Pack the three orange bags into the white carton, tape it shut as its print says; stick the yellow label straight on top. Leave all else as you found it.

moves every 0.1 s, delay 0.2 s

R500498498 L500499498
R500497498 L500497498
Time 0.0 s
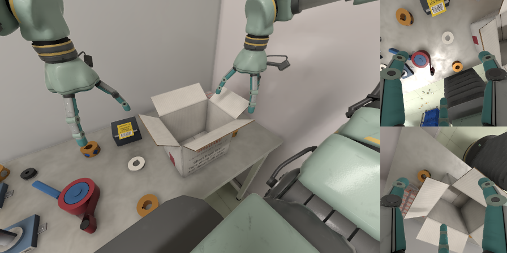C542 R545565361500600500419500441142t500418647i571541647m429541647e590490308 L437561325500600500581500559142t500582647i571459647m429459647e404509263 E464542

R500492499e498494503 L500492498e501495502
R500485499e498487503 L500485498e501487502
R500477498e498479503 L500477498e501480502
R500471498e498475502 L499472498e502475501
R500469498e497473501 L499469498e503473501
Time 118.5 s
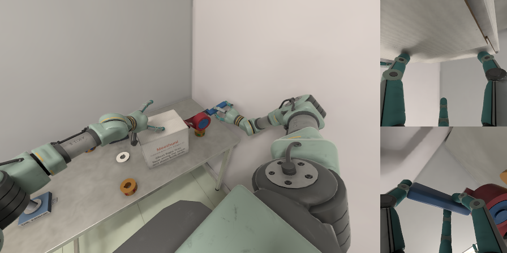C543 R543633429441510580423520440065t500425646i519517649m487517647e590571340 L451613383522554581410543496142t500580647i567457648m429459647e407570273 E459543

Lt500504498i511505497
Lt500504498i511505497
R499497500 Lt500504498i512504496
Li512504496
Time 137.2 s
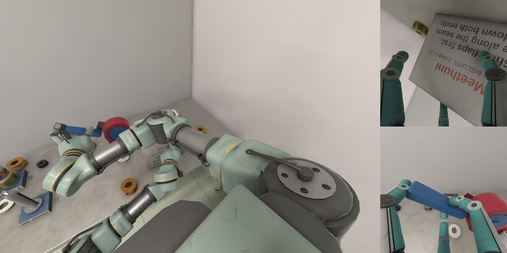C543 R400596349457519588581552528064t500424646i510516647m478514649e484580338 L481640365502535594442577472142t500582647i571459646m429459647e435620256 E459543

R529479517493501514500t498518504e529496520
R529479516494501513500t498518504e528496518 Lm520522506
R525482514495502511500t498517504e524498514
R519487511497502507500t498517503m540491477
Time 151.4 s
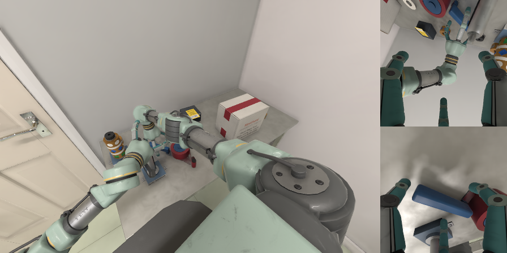C543 R454667385515599494593484466119t500425647i555532647m446532647e491587339 L457612349502541591444576467142t500582647i571459646m429459646e410613249 E459543

R500494497t500507500
R495489499501500501500t500506500
R492478499t500504500
R492465499
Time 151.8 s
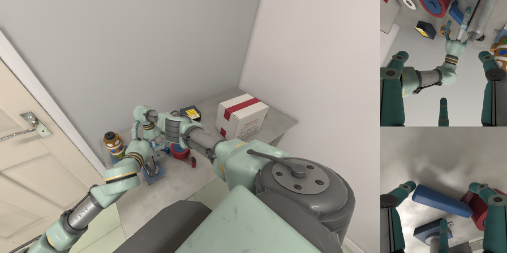C543 R454667385515599494593484466113t500433647i555532647m445532647e491587339 L457612349502541591444576467142t500582647i571459646m429459646e410613249 E459543

R499458500502501502500t500506500i493496500m506496500
R508458503503502504500t500511500i490494500m510494500
R516462505505504506500i490494500m510494500
R521468508507505508500t500508500i490494500m510494500
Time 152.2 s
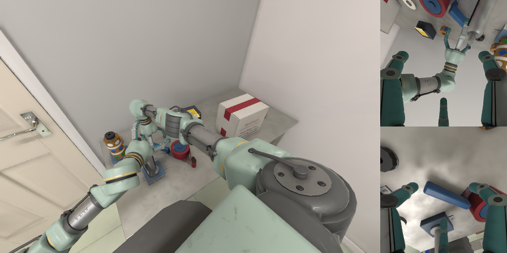C543 R451656386513599496593486465105t500439647i552530647m448530647e499583345 L458612349502540591445576467142t500582647i571459646m429459646e410613249 E459543

R527477512510507511500t500505500i490494500m510494500
R533485515512509513500t500504500i490494500m510494500
R537489518513510515500t500506500i490494500m510494500
R538491518513510516500t500510500i490494500m511494500
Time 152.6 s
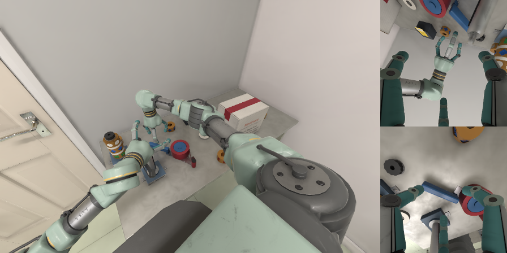C543 R458646391503600506591500458079t500449647i540523647m460523647e521583352 L457612349502541591444576467142t500582647i571459646m429459646e410613249 E459543

R539491519513510516500t500512500i490494500m511494500
R538492519514510516500t500512500i490494500m510494500
R538492519514510516500t500513500i496498500m505497500
R537492518514511516500t500512500i496498500m504498500
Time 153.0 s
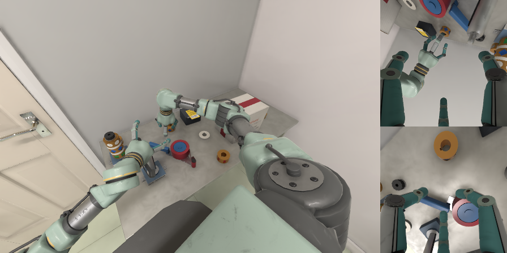C543 R470644397487597521584522450057t500459647i530517647m471517647e540585353 L457612348502541591444576467142t500582647i571459646m429459646e409613248 E459543

R538492519514511515500t500506498i493496497m508495497
R537492519514510515500t500502500i498499500m501499500
R538492519514510516500t500501500
R537492519514510516500
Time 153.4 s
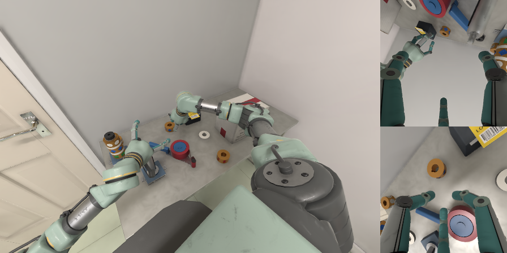C543 R483641405473588540570546445037t500473647i523513646m478513647e561586350 L457612349502541591444576467142t500582647i571459646m429459646e409613248 E459543

R537493519514510516500
R537493519514510516500t500501500
R537493519515510516500
R537494519515510515500
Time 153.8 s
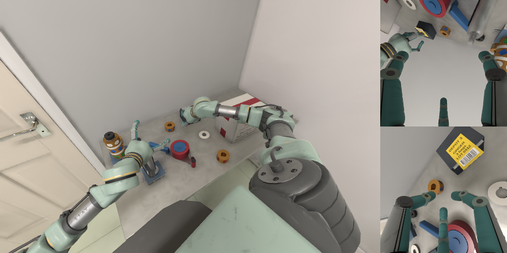C543 R497638414463571560549570448036t500473647i522513647m478513647e581584342 L457612349502541591444576467142t500582647i571459646m429459646e409613248 E459543

R536498519514510515500
R534508518513510514500
R527527515511508512500
R519540509508506508500
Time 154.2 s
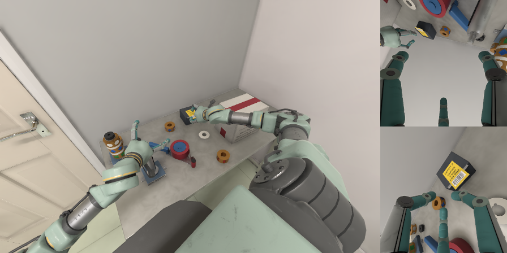C543 R511637422460552576528586457036t500474647i522513647m477513647e589587336 L457612349502541591444576467142t500582647i571459646m429459646e409613249 E459543

R510540503
R504529500
R501514499
R500504498
